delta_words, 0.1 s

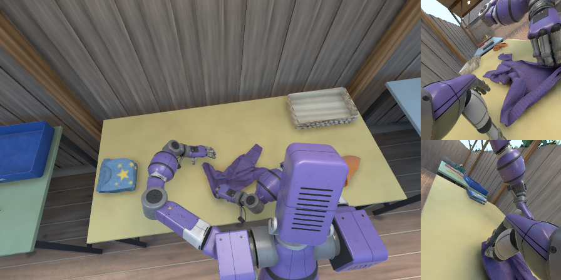R -17 1112 304, -29 94 18, -79 -34 52, 0, tips 14 39 125, 22 49 125, 4 50 125, -12 47 121. L -99 1091 491, 17 98 4, -95 17 -25, 96, tips 15 12 123, 21 -106 124, 4 -106 125, -13 -107 121. Base. Camera 1943, -5 87 49, 100 6 0

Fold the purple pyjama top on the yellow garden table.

Rt506535482i497479489m501490494r500500500 L right 1 down 2 near 1 close 2t500490502i500510502m500505500r500506500 B500500500
